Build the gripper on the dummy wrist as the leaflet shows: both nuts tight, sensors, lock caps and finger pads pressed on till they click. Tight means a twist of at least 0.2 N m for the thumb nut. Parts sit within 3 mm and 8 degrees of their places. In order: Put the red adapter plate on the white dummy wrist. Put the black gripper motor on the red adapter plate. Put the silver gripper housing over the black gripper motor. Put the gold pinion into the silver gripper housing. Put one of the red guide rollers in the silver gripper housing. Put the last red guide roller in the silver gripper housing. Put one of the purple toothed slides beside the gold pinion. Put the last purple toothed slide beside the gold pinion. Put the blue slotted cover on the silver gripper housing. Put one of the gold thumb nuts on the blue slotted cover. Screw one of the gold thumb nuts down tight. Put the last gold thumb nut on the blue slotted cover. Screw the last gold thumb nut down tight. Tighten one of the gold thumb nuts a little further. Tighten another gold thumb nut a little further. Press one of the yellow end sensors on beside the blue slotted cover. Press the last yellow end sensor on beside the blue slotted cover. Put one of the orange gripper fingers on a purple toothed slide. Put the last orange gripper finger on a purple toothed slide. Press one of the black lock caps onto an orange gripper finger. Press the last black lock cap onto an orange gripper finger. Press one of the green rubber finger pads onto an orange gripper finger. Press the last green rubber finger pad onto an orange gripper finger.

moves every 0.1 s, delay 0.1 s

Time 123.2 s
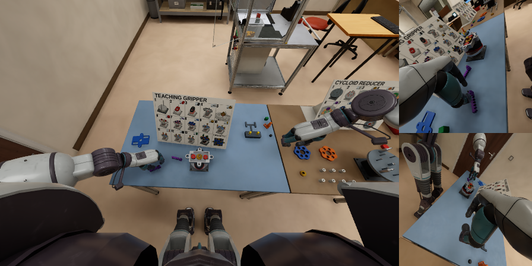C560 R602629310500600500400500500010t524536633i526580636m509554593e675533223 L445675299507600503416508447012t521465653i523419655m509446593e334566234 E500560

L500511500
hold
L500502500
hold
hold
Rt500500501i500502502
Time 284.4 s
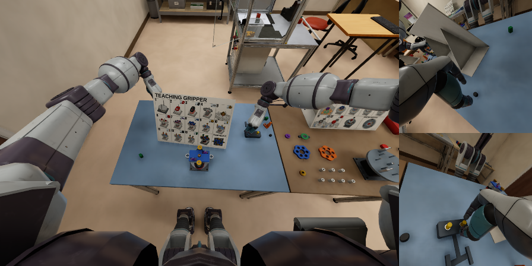C560 R580673354496600494438493422012t522535653i523581655m508554593e643557305 L432668405501600500427501568053t521491656i521390657m509446593e400585323 E500560

Lt501529496i501475496
hold
Li500496499
hold
hold
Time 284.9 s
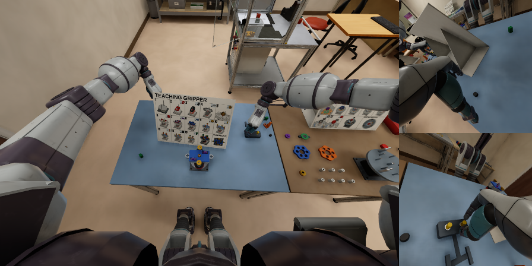C560 R580673354496600494438493422012t522535653i523581655m508554593e643557305 L432668405501600500427501568084t522513652i522372653m509446593e400585323 E500560

R501500500 Lt500494501i500502500
R501500499t500504500i500497500 Lt500490501i500504501
R501501499i500496500 Lt500488501i500506501
Rt500504500i500496500 Lt499489501i499506500
Rt500504500i501496500 Lt499490500i499506499
Ri501496500 Lt500489500i500504498
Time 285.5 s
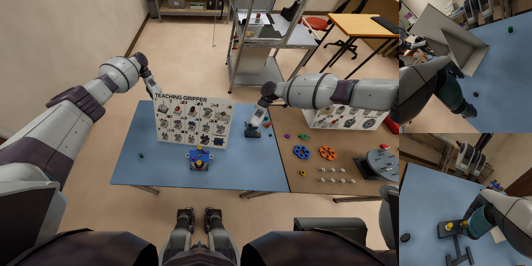C560 R580673353496600494438492422005t522540653i524576655m508554593e643557305 L432668405500600500427501568061t521498653i521386657m509446593e400585323 E500560

Rt499503500i500496500 Lt500490499i500502498
R500499500t500503500i500496500 Lt501490494i500503499
R500498500t500504500i500496500 Lt502489486i500506500
R500497500t501503499i501496499m500500499 Lt502490483i500509496
R500494500t501512496i502488496m500500496 Lt502494487i501510490
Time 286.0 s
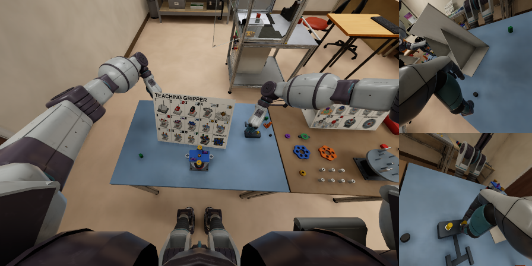C560 R580673353496600494438493422001t521542653i524573655m508554593e643557305 L432668405501600500427501568039t523479641i522395654m509446593e400585323 E500560

R500491500t502520493i503480492 Lt501494493i502510486
R500489500t502522492i503479491m500500496 Lt500492497i502509485
R500486500t504522492i504479491m500500496 Lt500490499i502509490
R499477500m500500496e505487497 Lt500494499i502509495
R495468497m500500496e507482496 Lt500496500i501510499
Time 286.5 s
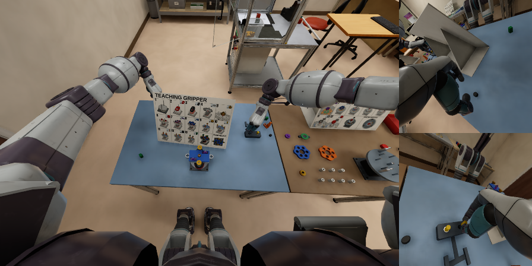C560 R580666353496600494438493422000t519544652i525570654m509555587e645553303 L432668405500600500427501568019t524468634i525411635m509446593e400585323 E500560

R482464488499498500500i503480492m500500496e507481496 Li501505500
R470468477499496500500e504486498 Li500504500
R459476471499494500500t506522492m500500496e500490502
R455481469500494500500e495493506 Lt500502500i500501500
R453487466499493500500m500501497e491496510 Lt500499499i500503499m500500499
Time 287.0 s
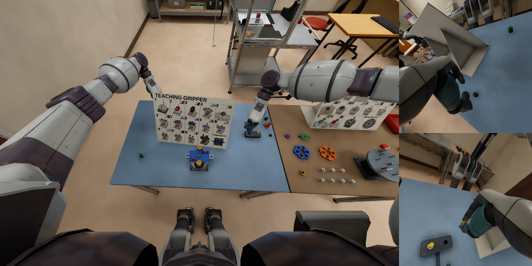C560 R564651342497600494443493418000t520544652i524570654m509555581e647546303 L432668406501600500427501568014t524467634i526418635m509446593e400585324 E500560

R453488467499493500500e489497513 Lt500500499i500500499m500499500
R453488466499493501500e487498515 Li500501500
R452488466499494501500e485499517 Lt500499500i500499500m500500501
R453487467500494501500e482498519
R453487467500493501500e478498521 Li500499500
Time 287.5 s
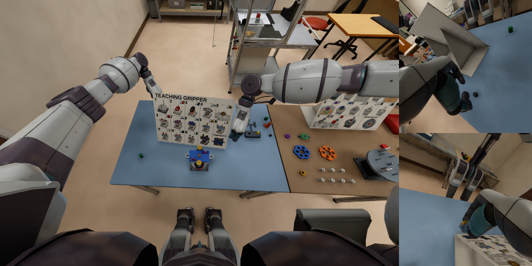C560 R542646326498600493452493412000t520544652i524570654m509556579e639544311 L432668405500600500427501568013t524466633i526419635m509446593e400585323 E500560

R453488466500493501500e474500523
R454490468499494501500e472501524
R460497472499495500500
R467506477499495500500
R480514485t507522492m500500499
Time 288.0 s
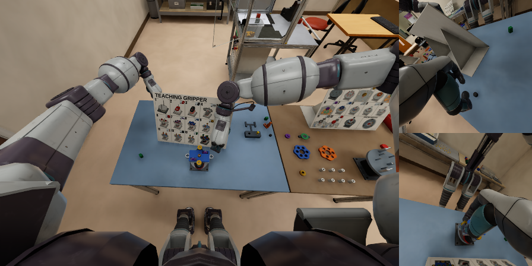C560 R520642310500600493462493408000t520544652i524570654m509556579e625546323 L432668405500600500427501568013t524465633i526418635m509446593e400585323 E500560

R491518493
R499514498
Re500501500
hold
hold
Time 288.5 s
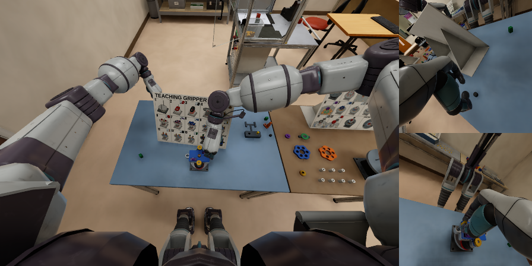C560 R516647307499600492464492407000t520544652i524570654m509556579e622549325 L432668406500600500427500568013t524465633i526418635m509446593e400585323 E500560

hold
hold
hold
hold
hold
R501501502501500500500t508522492
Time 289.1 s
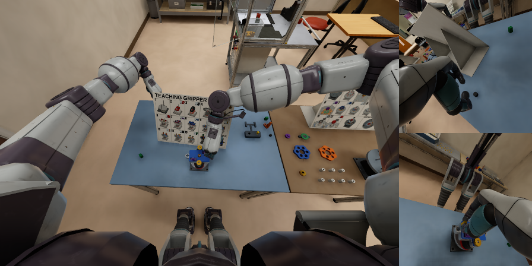C560 R516647307499600492464492407000t520544652i524570654m509556579e622549325 L432668405500600500427501568013t524465633i526418635m509446593e400585323 E500560

R502503503502500499500
R502504503502500499500
R501504501
R500503500
R500503500
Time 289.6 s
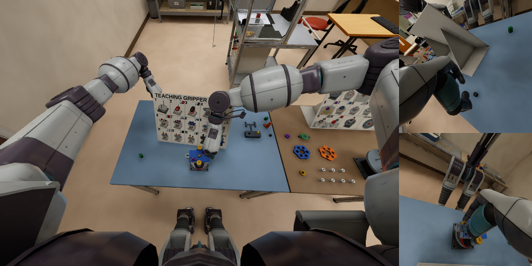C560 R517649308500600494464495407000t522544653i524570654m509556579e622549325 L432668405500600500427501568013t524465633i526418635m509446593e400585323 E500560

hold
R500502500
R500503500
R500505500
R500505500
